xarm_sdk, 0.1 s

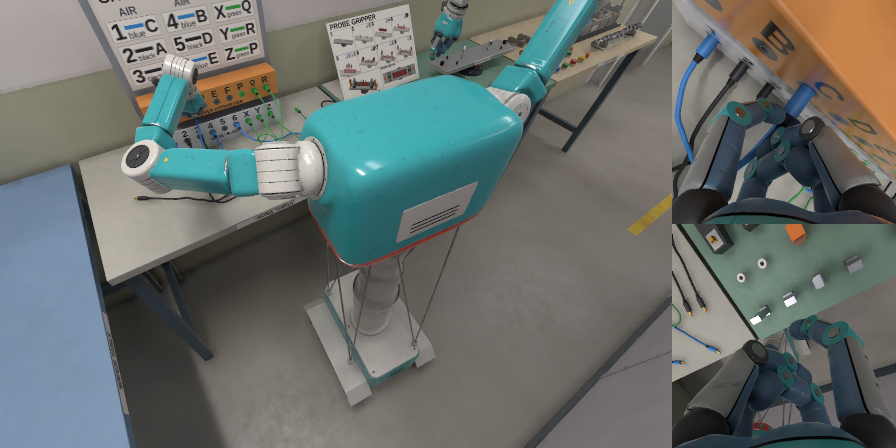R 400 -398 1117, 19 7 -98, -92 -34 -20, 0, tips 0 18 95, 15 0 123, 0 -16 67, -15 0 123. L 600 384 1002, 52 3 -86, 85 7 52, 0, tips 0 -18 95, 8 0 120, 0 16 67, -9 0 120. Base. Camera -427 401 1597, 55 -29 -78, -45 -89 1
right.set_servo_cartesian([400.3, -397.7, 1117.4, -168.6, -0.1, -69.5])
right.set_gripper_position(0)
right.move_thumb(0.0, 18.1, 95.4)
right.move_index(15.4, 0.0, 123.0)
right.move_middle(0.0, -16.2, 66.6)
right.move_ring(-15.4, 0.0, 123.0)
left.set_servo_cartesian([599.5, 384.4, 1002.4, 148.8, 0.4, 94.4])
left.set_gripper_position(0)
left.move_thumb(0.0, -17.9, 95.3)
left.move_index(7.5, 0.0, 119.7)
left.move_middle(0.0, 15.9, 67.0)
left.move_ring(-9.3, 0.0, 119.8)
base.move(0.0, 0.0, 0.0)

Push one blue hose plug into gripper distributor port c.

right.set_servo_cartesian([402.3, -397.7, 1116.6, -168.7, -0.1, -69.5])
right.move_thumb(0.0, 23.4, 84.5)
right.move_index(15.3, 0.0, 123.0)
right.move_middle(0.0, -16.0, 75.4)
right.move_ring(-15.3, 0.0, 123.0)
left.set_servo_cartesian([607.6, 384.3, 1003.5, 148.1, 0.6, 94.3])
left.move_thumb(0.0, -23.8, 84.8)
left.move_index(-4.7, 0.0, 111.8)
left.move_middle(0.0, 16.6, 75.9)
left.move_ring(3.7, 0.0, 111.9)
base.move(0.1, 0.0, 0.0)
